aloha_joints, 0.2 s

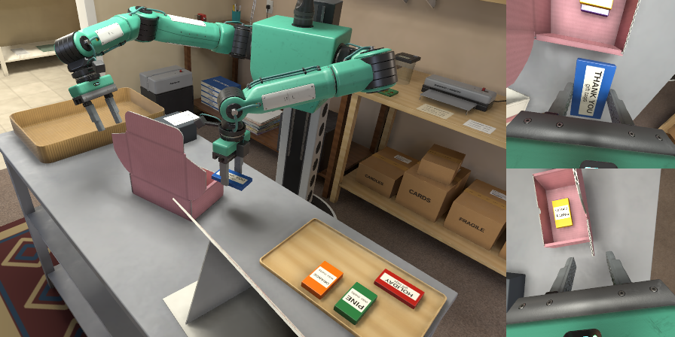R joints 106 32 -107 53 -50 82 -71, 765 -256 1038, 2 44 -90, 100 -3 0, 50. L joints 108 19 -115 77 111 -77 140, 676 92 944, 0 2 -100, -100 3 0, 55. Torso joints 561. Base. Camera 1412 531 1528, -75 -38 -55, -49 87 6
[1.883, 0.326, -2.005, 1.340, 1.933, -1.350, 2.443, 0.50, 1.849, 0.567, -1.873, 0.932, -0.870, 1.430, -1.231, 0.45, 0.561, 0.000, 0.000, 0.000]

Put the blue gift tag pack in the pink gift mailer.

[1.871, 0.196, -1.994, 1.245, 1.965, -1.351, 2.480, 0.48, 1.849, 0.567, -1.873, 0.932, -0.870, 1.430, -1.232, 0.45, 0.561, 0.000, 0.000, 0.000]
